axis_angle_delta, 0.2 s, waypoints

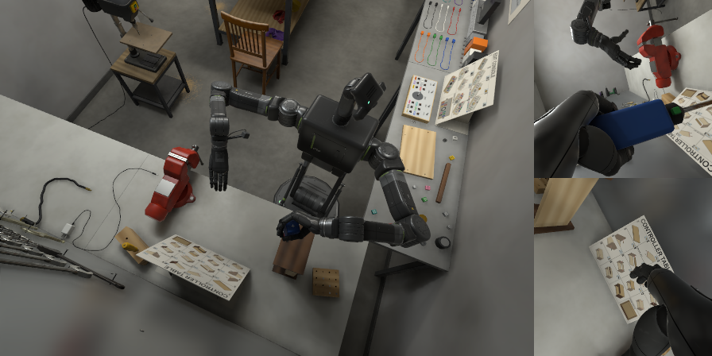R 394 -333 331, 10 -14 -99, 82 57 0, 96, tips 15 -31 112, 21 124 112, 4 124 114, -12 124 110, -29 120 89. L 524 27 487, 75 -42 -51, 48 88 -1, 5, tips 13 -33 123, 21 -61 123, 4 -45 121, -13 -52 120, -27 -54 109. Base. Camera 715 83 1380, -35 -21 -91, -51 86 -1

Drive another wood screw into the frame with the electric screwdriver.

right position: 0.0 0.0 0.0; rotation: -0.71 0.71 0.00 0.1; thumb: 0.0 0.0 -0.1; index: 0.0 0.0 0.0; middle: 0.0 0.0 0.0; ring: 0.0 0.0 0.0; little: 0.0 0.0 0.0
left position: 0.1 -0.1 -1.5; rotation: 0.64 0.74 -0.20 0.9; gripper: 0.0; thumb: 0.6 -3.6 -1.7; index: -0.1 1.9 -0.6; middle: 0.1 0.3 -0.1; ring: 0.1 0.2 0.0; little: 0.0 0.0 0.0
